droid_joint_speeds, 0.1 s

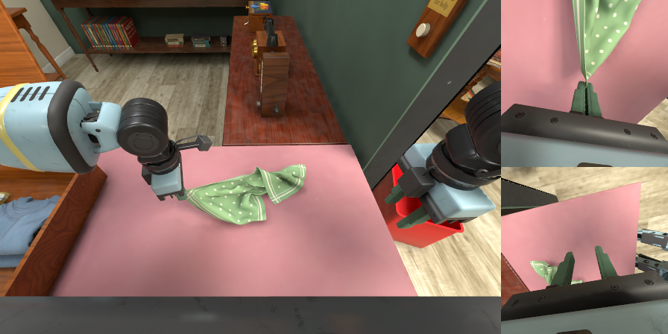R joints 138 67 -108 137 -83 85 -25, 353 -274 189, 0 1 -100, -100 -4 0, 38. L joints 120 42 -104 117 87 -77 0, 436 165 108, 1 -1 -100, -97 -26 0, 2. Torso joints 414. Base. Head 0 52. Camera 185 0 534, 62 0 -79, 0 -100 0

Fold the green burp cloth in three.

[-0.02, -0.08, 0.01, -0.04, 0.00, -0.02, 0.03, 0.65, -0.16, 0.38, -0.12, 0.14, -0.25, 0.14, -0.52, 1.00, 0.000, 0.000, 0.000, 0.00, 0.00, 0.00]
